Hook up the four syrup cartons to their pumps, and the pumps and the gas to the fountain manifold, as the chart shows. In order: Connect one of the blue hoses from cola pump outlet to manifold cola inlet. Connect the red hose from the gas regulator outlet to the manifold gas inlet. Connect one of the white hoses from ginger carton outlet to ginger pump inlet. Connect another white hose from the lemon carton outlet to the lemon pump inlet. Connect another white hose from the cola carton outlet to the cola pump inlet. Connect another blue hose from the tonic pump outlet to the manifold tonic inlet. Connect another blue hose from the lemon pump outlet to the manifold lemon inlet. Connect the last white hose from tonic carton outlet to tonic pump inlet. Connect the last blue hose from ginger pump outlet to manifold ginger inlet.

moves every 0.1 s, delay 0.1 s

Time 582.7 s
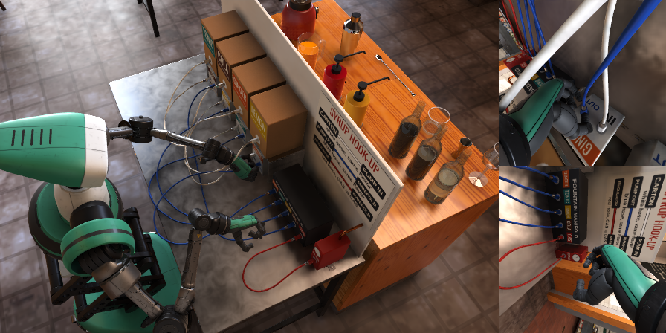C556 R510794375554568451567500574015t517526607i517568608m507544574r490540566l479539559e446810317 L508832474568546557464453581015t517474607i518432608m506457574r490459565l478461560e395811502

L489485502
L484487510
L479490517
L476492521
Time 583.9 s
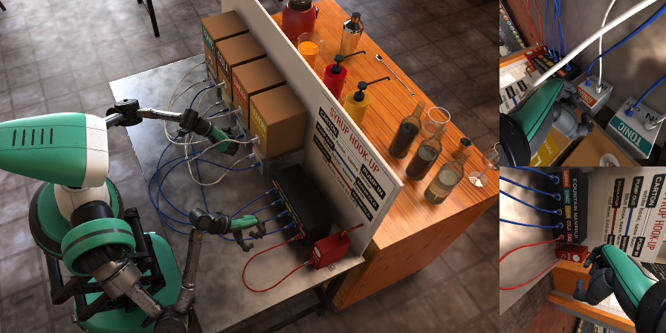C556 R510795375554568451567500574015t517526607i517568608m507544574r490540566l479539559e446810317 L490808488566548558463454581015t517474607i518432608m506457574r490460566l479461560e383802517

L487471494488493495500
L485476493485491495500
L485478493484491494500
L487483495484491495500
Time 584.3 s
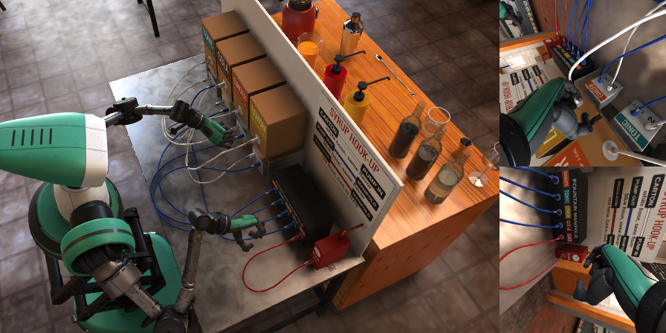C556 R510794375554568451567500574015t517526607i517568608m507544574r490540566l479539559e446810317 L483795486562554556450473582015t517474607i518432608m506457574r490460566l479461560e383801517

L489485497485490496500
L489485497485490496500
L489485496486491496500
L492490497492494497500
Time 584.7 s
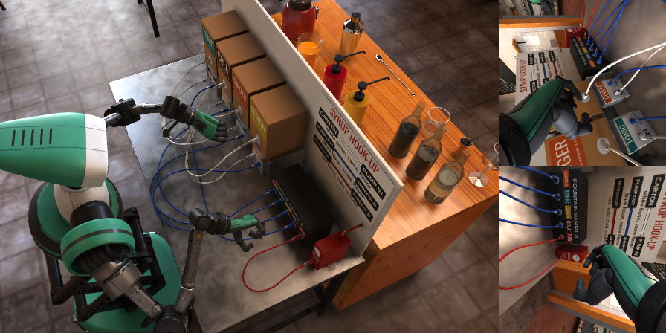C556 R510795375554568451567500574015t517526607i517568608m507544574r490540566l479539559e446810317 L478788484559563551437495578015t517474607i518432608m506457574r490460566l479461560e380803518

L497496499
hold
hold
hold
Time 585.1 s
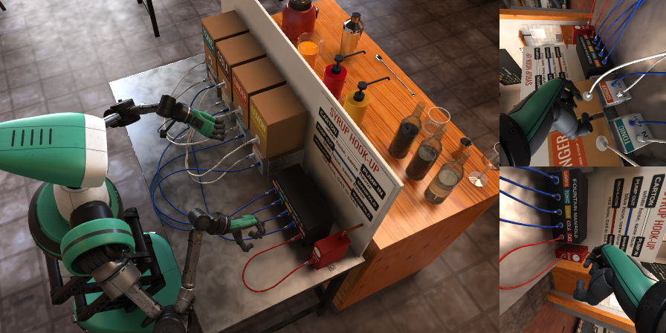C556 R510794375554568451567500574015t517526607i517568608m507544574r490540566l479539559e446810317 L477787483558564550435500576015t517474607i518432608m506457574r490460566l479461560e380803518

hold
L493500504499492500500t499505500i499495500
L487501509499484501500t498510501i498490499
L485501511499482501500
L485501512499481501500t499505500
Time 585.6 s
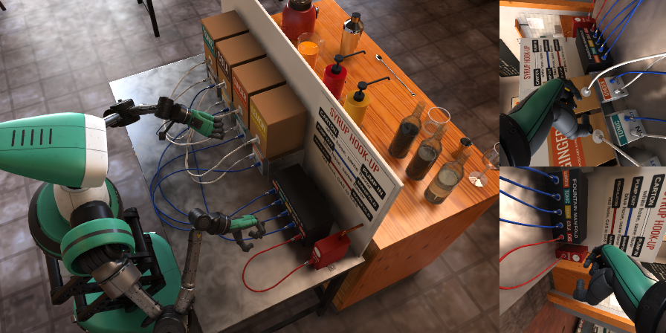C556 R510794375554568451567500574015t517526607i517568608m507544574r490540566l479539559e446810317 L474787485552565556426500568022t517479607i517427608m506457574r490460566l479461560e379803518

L485501512499481501500
L485501511499481501500
L485501511499481501500
L485501512499481501500
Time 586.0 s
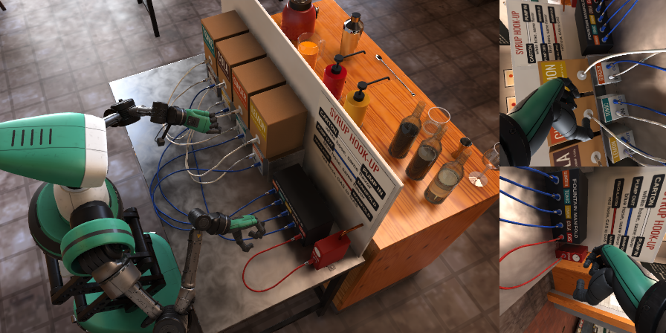C556 R510794375554568451567500574015t517526607i517568608m507544574r490540566l479539559e446810317 L467788491534567567410501544029t516484607i516422607m506457574r490460566l479461560e380803518

L485501512500481501500
L486501512500481501500
L486501512499482501500
L486501511499483501500
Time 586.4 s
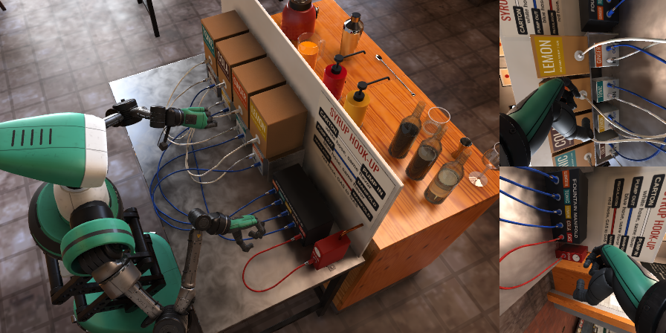C556 R510794375554568451567500574015t517526607i517568608m507544574r490540566l479539559e446810317 L459789497513568572401500517029t516484607i516422607m506457574r490460566l479461560e382802517

L491500507500489500500
hold
hold
L500500500500500501500
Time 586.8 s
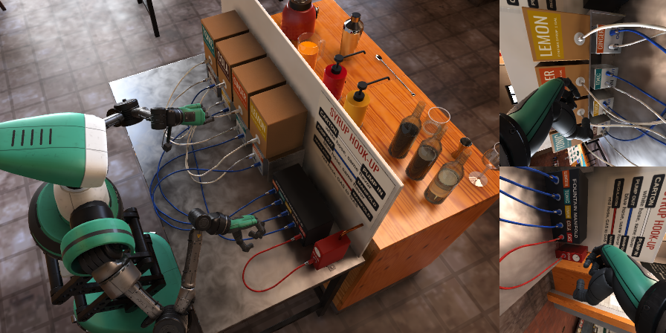C556 R510794375554568451567500574015t517526607i517568608m507544574r490540566l479539559e446810317 L455789500501568573400501501029t516484607i516422607m506457574r490460566l479461560e384802516

hold
B499500500
B492500500
B478500500
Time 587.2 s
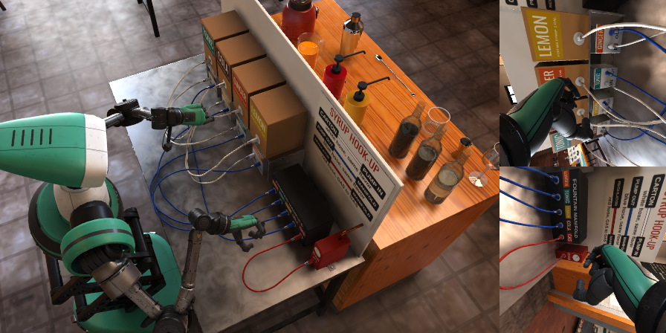C556 R510794375554568451567500574015t517526607i517568608m507544574r490540566l479539559e445810317 L455789500500568573400500501029t516484607i516422607m506457574r490460566l479461560e384802516

B463500500
B452500500
B445500500
B444500500
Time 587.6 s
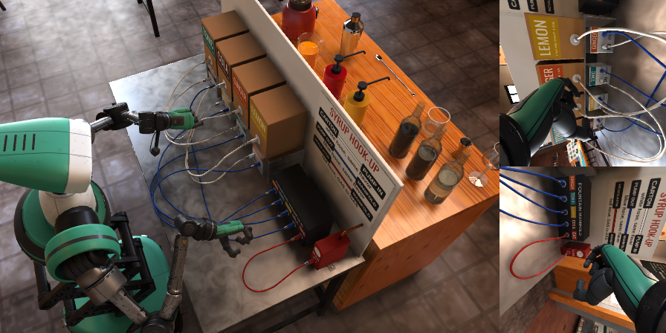C556 R497795369554568451567500574015t517526607i517568608m507544574r490540566l479539559e432810311 L442789494500569573400500501029t516484607i516422607m506457574r490460566l479461560e371802510

B449500500
B459500500
B472500500
B486500500
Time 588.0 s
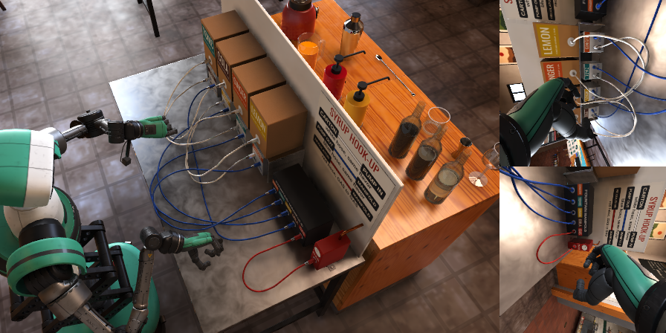C556 R476794360555568451567499574015t517526607i517568608m507544574r490540566l479539559e412810302 L421788485501568573400500501029t516484607i516422607m506457574r490460566l479461560e351802502

hold
hold
hold
hold
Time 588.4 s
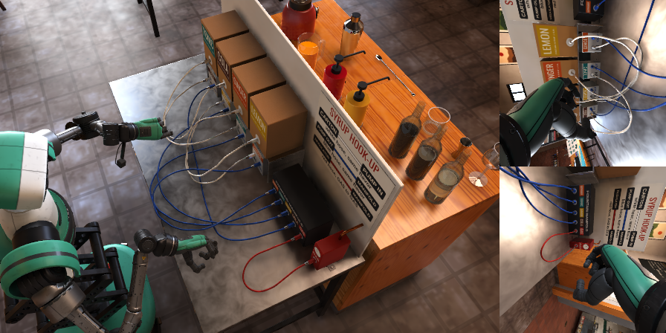C556 R474795359554568451567500574015t517526607i517568608m507544574r490540566l479539559e409810301 L419789484500568573400500501029t516484607i516422607m506457574r490460566l479461560e347802500

L498498499
hold
hold
hold
